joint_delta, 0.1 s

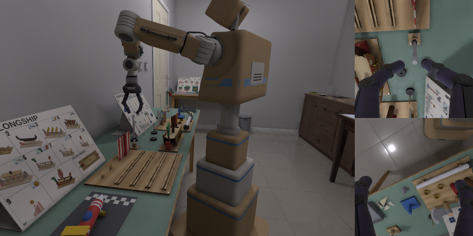R joints 145 52 -132 127 -75 27 67, 307 -351 314, 0 0 -100, 0 100 0, 126, tips 0 -74 146, 0 74 147. L joints 115 45 -126 104 -68 12 -5, 387 350 205, 0 0 -100, 88 48 0, 28, tips 0 23 146, 0 -22 147. Torso joints 533. Base. Camera -410 967 423, 61 -75 -25, -78 -63 2

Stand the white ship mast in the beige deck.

Ri500500500 L474498497491516482501501t500500500i500499500 B500500500
